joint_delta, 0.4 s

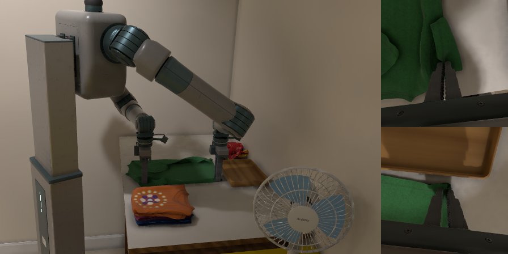R joints 51 36 -86 92 57 -72 88, 540 -211 794, 0 0 -100, -48 -88 0, 11. L joints 38 8 -102 112 35 -95 80, 240 -65 800, 0 0 -100, -48 -88 0, 4. Torso joints 887. Base. Camera -527 -1308 1539, 60 74 -32, 79 -62 5

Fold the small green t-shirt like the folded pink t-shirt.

R498498501497499504499499 L501500501500502499499503 B500500500
